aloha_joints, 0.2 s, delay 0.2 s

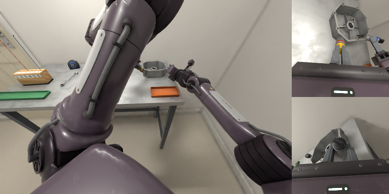R joints 81 -19 -79 38 -14 -5 -68, 669 354 65, 54 81 -24, 58 -56 -59, 29. L joints 142 -10 110 113 68 -2 26, 504 471 103, 71 3 -71, 46 -78 43, 4. Torso joints 472. Camera 116 58 388, 53 49 -69, 67 -74 0
[2.478, -0.167, 1.916, 1.977, 1.193, -0.027, 0.461, 0.04, 1.408, -0.340, -1.381, 0.666, -0.251, -0.083, -1.193, 0.26, 0.472]

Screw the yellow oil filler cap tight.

[2.445, -0.182, 1.888, 1.977, 1.222, -0.054, -0.356, 0.00, 1.409, -0.341, -1.381, 0.664, -0.253, -0.082, -1.192, 0.01, 0.472]
